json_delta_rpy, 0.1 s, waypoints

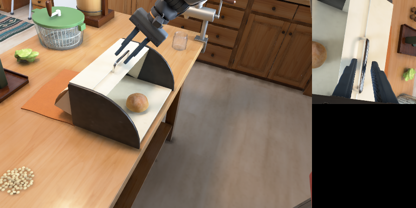R 733 -302 217, 53 26 -80, 83 0 55, 30. Camera 367 453 702, 22 -74 -64, -93 -36 10

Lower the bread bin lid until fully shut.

{"arm": {"position": {"x": 3.1, "y": 0.4, "z": -4.4}, "rotation": {"roll": -0.1, "pitch": -0.2, "yaw": 0.0}, "grip": 0.23}}
